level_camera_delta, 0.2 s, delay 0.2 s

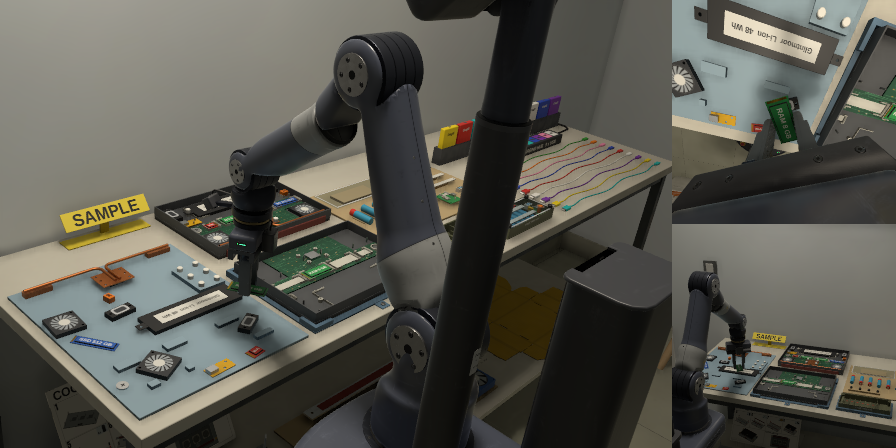R -83 713 1183, 0 100 -1, 19 1 98, 29. Base. Camera 809, 5 44 90, 99 -10 0

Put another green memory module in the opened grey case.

R571501600500452500492 B500500500
